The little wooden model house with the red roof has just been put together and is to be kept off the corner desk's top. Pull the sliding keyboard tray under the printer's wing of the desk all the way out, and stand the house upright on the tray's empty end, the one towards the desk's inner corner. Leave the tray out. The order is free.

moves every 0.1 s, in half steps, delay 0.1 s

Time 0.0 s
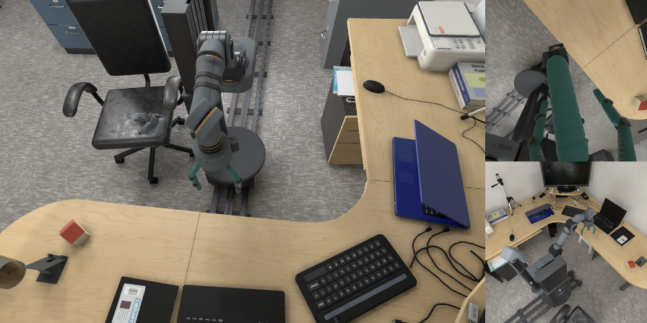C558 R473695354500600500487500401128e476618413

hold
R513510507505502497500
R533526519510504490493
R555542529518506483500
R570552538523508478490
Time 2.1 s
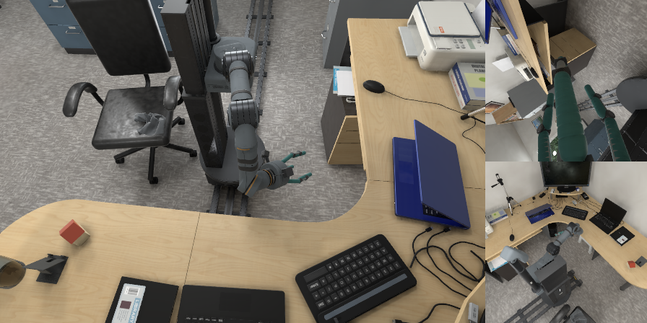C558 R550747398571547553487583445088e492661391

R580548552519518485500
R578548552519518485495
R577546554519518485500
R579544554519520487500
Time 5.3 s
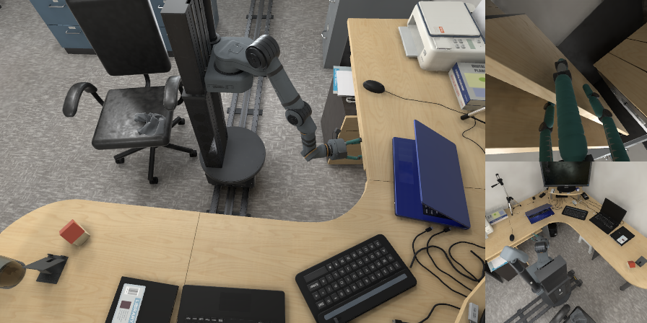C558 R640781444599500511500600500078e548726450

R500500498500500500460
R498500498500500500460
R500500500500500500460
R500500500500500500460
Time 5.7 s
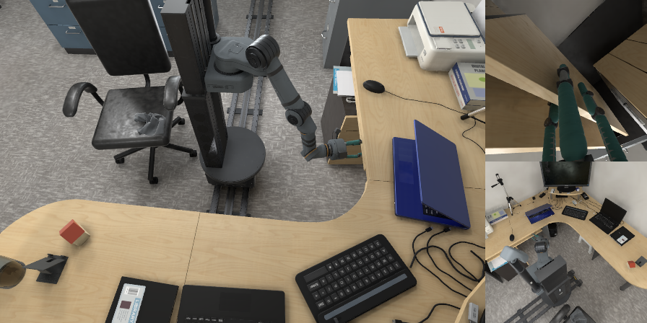C558 R640781444599500511500600499051e547727450

R500500500500500500460
R500502500500500500462
hold
hold
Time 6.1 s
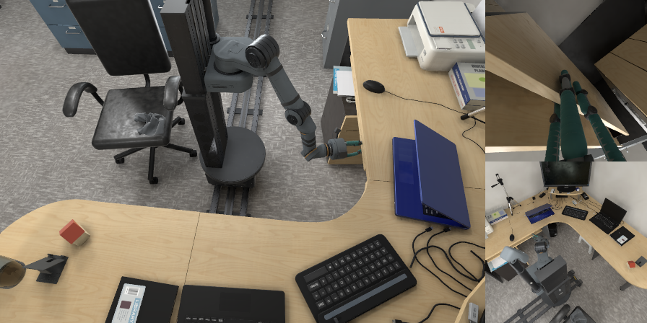C558 R640780444599499511501600500029e547727450

hold
hold
R483510503
R464510505
R444508507499500504500
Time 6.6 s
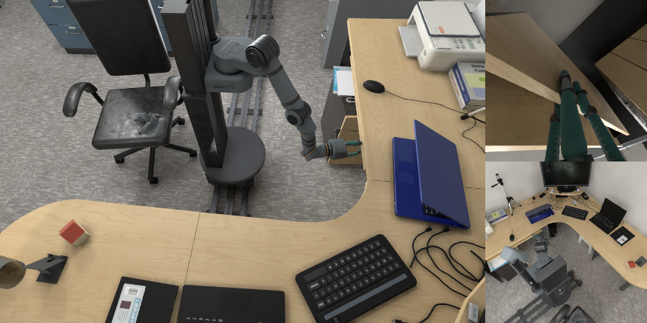C558 R639780444599498511502600500029e548726449

R431508511
R418508513
R408506515
R401506516
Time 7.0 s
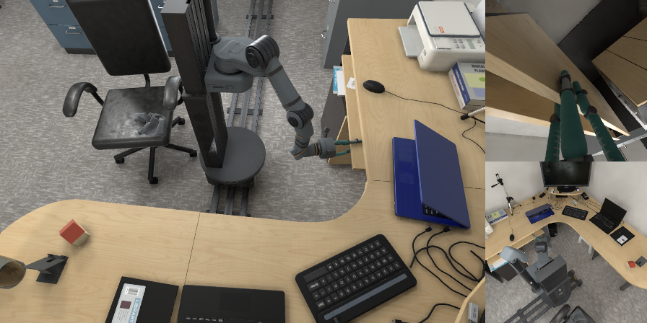C558 R625780446599499511501600500029e547722442

R403504518
R405504518
R405504518e437510455
R402502520e429514458
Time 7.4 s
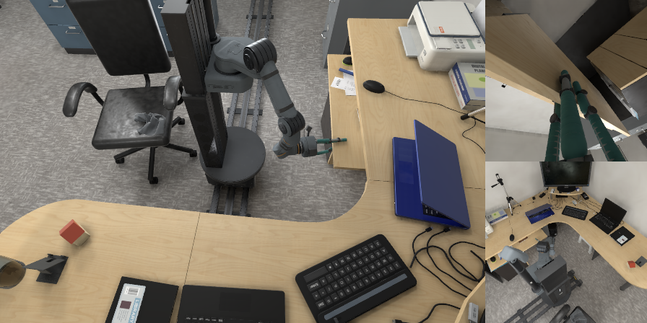C558 R604780448599499510501600500029e536722431

R402502520
R409500519
R419500519
R433500518
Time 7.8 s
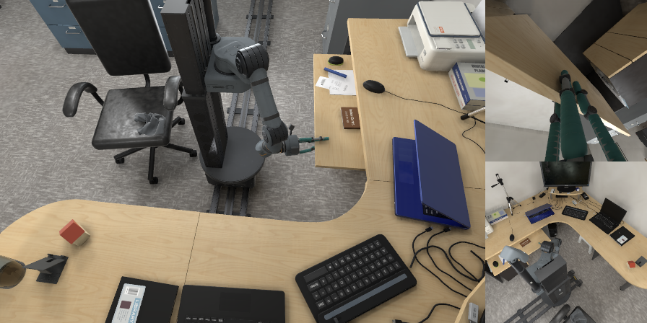C558 R584780451599500510500600500029e518725422

R446500516
R460498515
R471498515
R483498513498498500500
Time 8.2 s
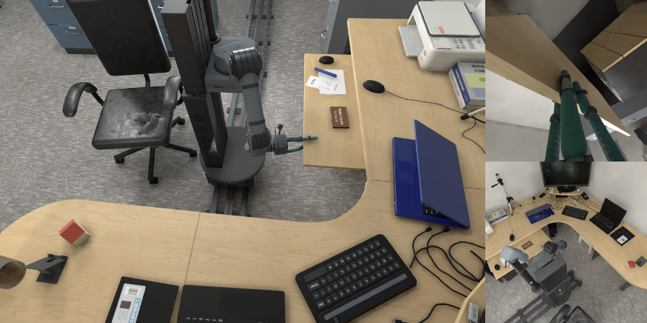C558 R572780452599500510500600500029e503727418

R491498513
hold
hold
R491498513498498500540
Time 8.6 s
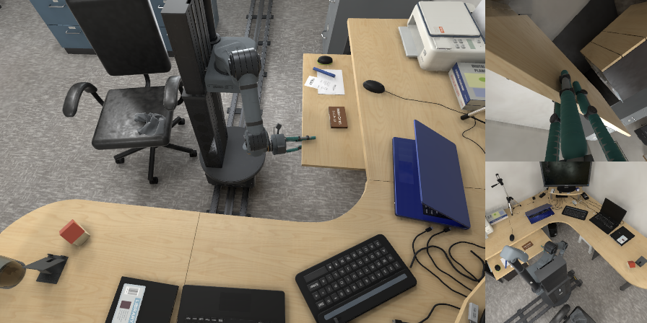C558 R571780452600500510500600501029e502727418

R491498513498498500540
R493498507498498500540
R498500498498498500539
hold
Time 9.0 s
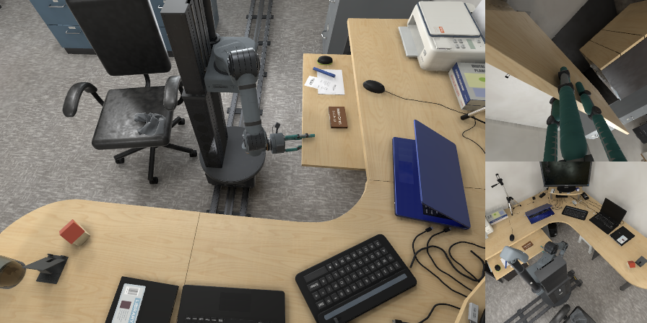C558 R569779454599500511500600500048e500727418

hold
hold
hold
hold
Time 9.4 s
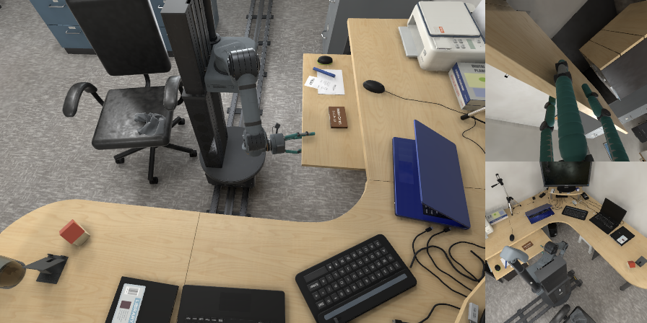C558 R569780454599500512500600499075e500727418

hold
R488502500502502500500
R464502497502504502500
R437494500502500502500
R413484506502494500500e387492472
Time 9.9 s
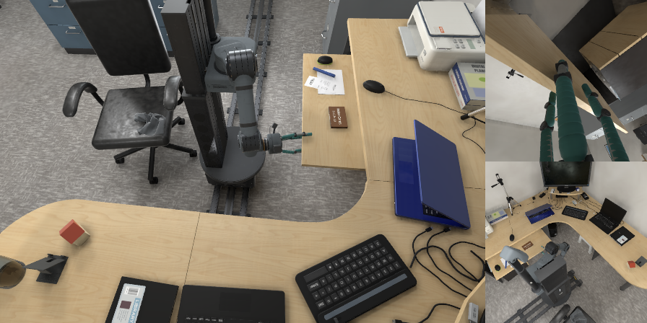C558 R564780453599501510499600500075e495728417

R412466501501482496506
R425446489502470492500
R438434474501464494510
R448432461500460498500
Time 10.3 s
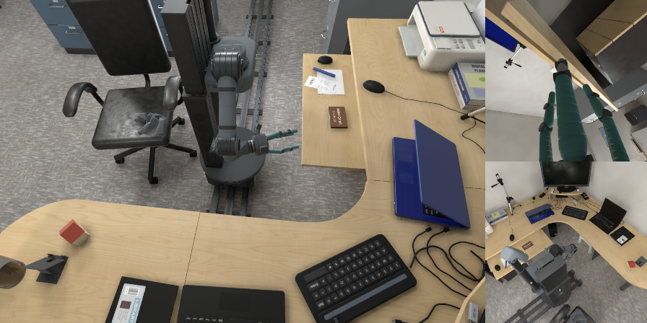C558 R546771452597498524502600502083e473722409

R454432452500460502506
R459434447499462506500
R465442450497468506505
R475452461497474506500
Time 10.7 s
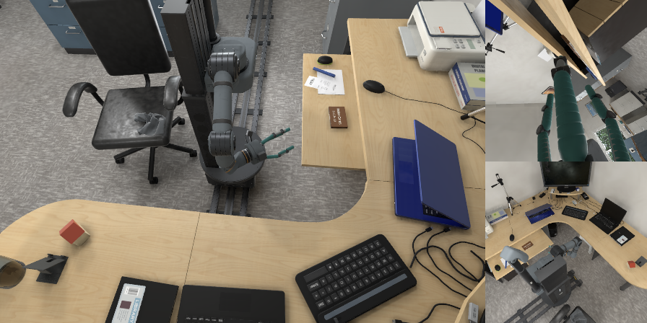C558 R536757441586502550497600500092e471700394

R485468475499484504500
R494486489500492500500
hold
hold
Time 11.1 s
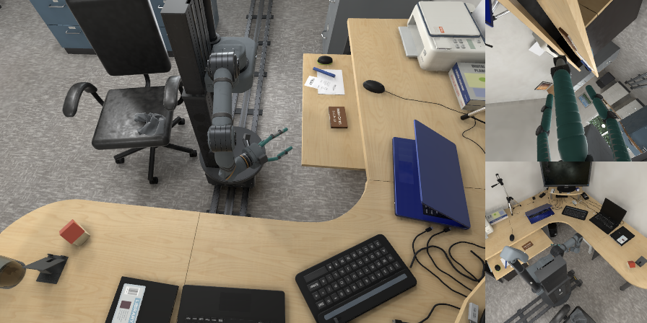C558 R533751436580505559495600499094e473688391

hold
hold
B500500499
B500499494
B500498487
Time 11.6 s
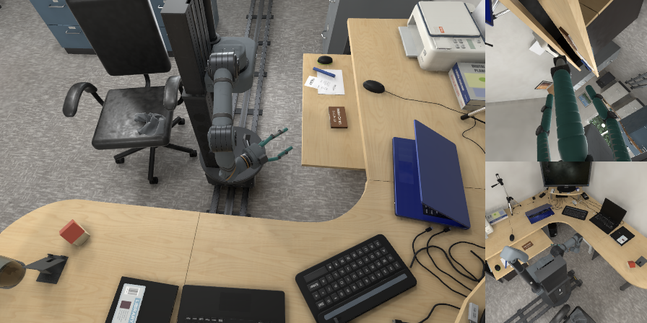C558 R533751436581505559495600499094e472689390

B500497480
B500496474
B500494468
B500493462
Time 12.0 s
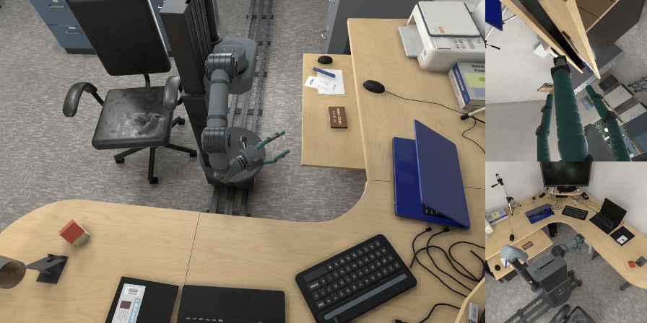C558 R528751430585505553495600499094e463689388

B501492456
B501491450
B501490445
B503489441
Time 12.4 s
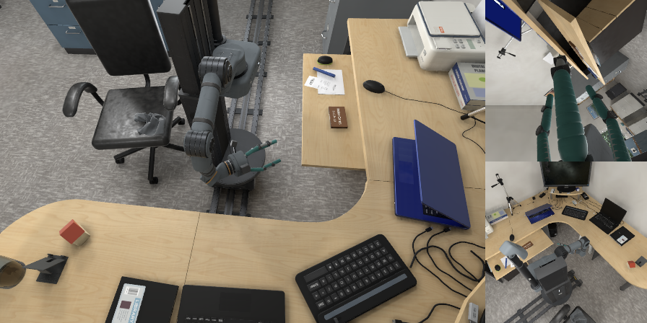C558 R519751419590505543495600500094e451689386

B503488437
B503487432
B505486428
B506485425
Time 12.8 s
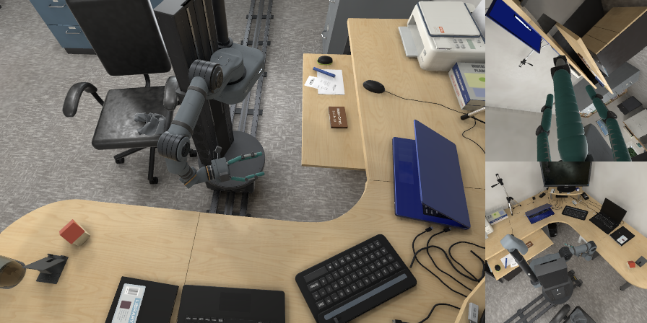C558 R502751404597505524495600501094e429689385

B507484423
B509485421
B510485419
B510485418
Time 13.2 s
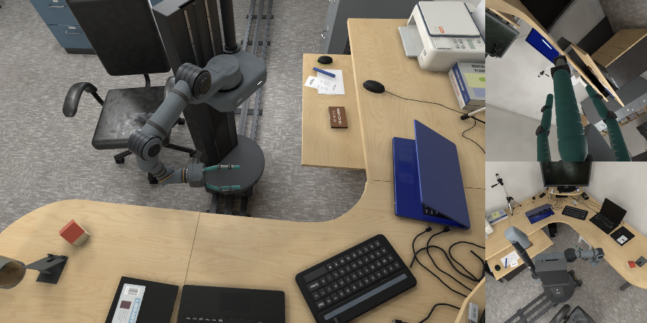C558 R476751388600505497496600502094e397689390

B512485417
B513486417
B514487418
B514488419
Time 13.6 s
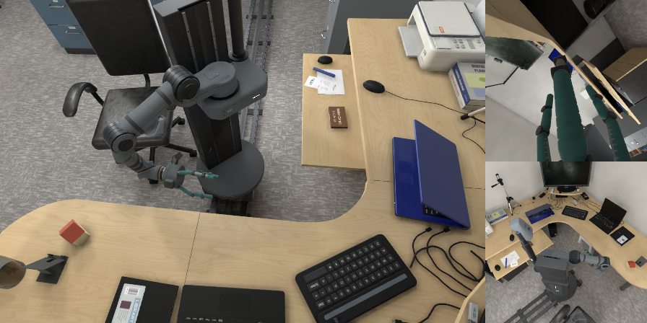C558 R453751379597505475496600503094e380689397

B514490420
B515491422
B514492425
B514494429
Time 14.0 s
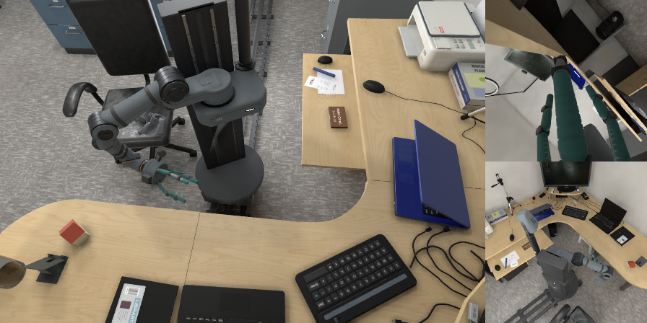C558 R426751376586505450497600504094e358689415

B513495432
B512495436
B511497440
B510498445
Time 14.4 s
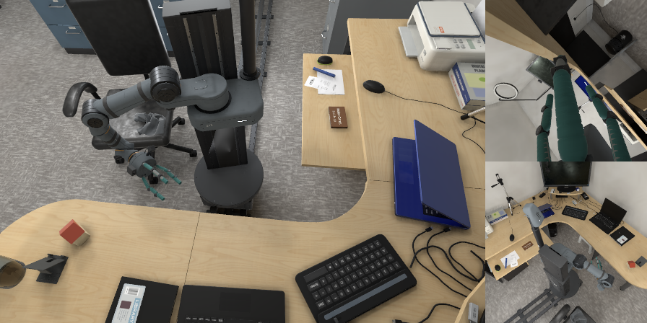C558 R409751378576505435498600504094e351689426

B509498450
B508499456
B507499462
B506499468
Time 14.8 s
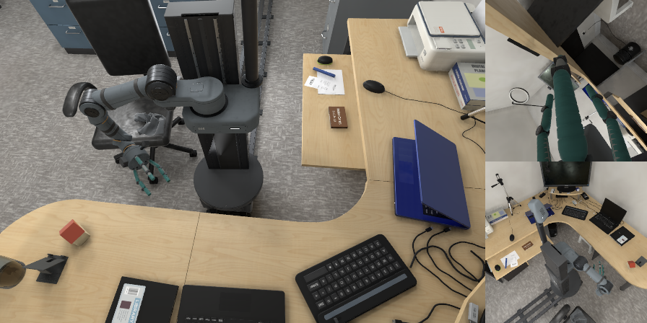C558 R395751383563505423499600505094e346689442

B504500474
B503500480
B502500487
B501500494
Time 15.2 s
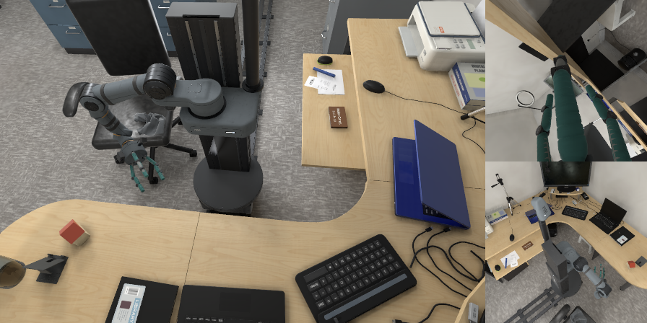C558 R389751386557504418499600505094e345689447

hold
hold
R481482494504492503500
R462464487509484506500
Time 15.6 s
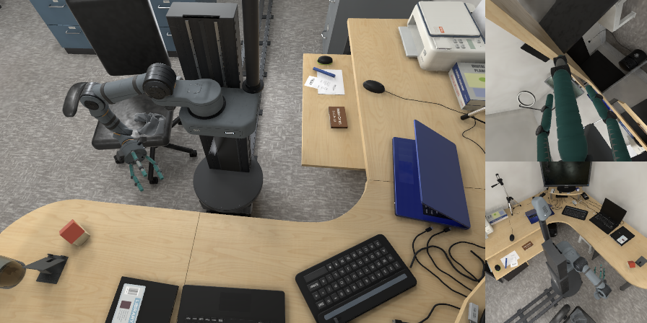C558 R389751386557504418499600505094e345689448

R449454480514480511500
R441446476520480514500
R440442474524480515500
R441444470523480517500
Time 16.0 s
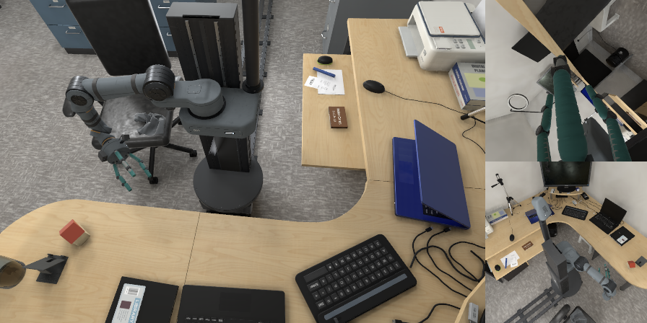C558 R376740381568521429488598518094e343665434

R444446465523482519500
R446446461523482519500
R449448460521484520500
R451450456520486522500
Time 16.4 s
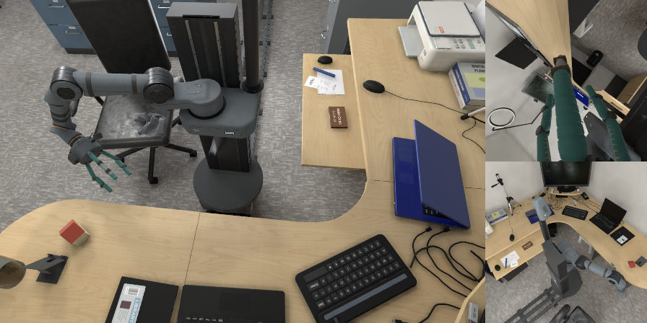C558 R365729375572541444473591531094e347652425

R456452453522488523500
R460454452522490525500
R462458452521494527500
R464460452519498528500
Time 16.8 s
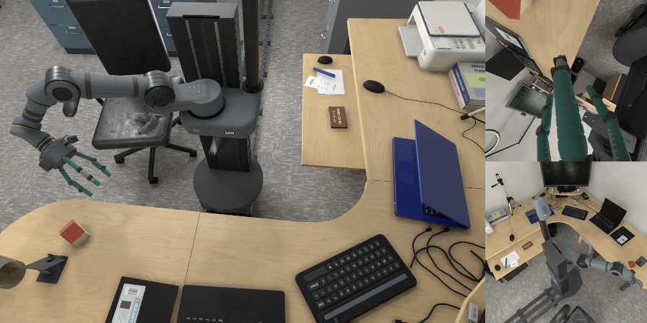C558 R355718364567562459454578542094e353642413

R466462453517500530500
R468466455516500532500
R470472455518500532500
R470478454518502532500
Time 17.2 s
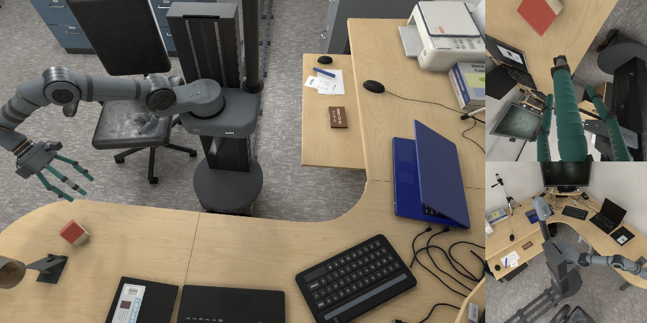C558 R348709354551581470437559551094e360635403

R473486452517502530500
R473494452517500530500
R473508450518500532500
R476522446518500532500
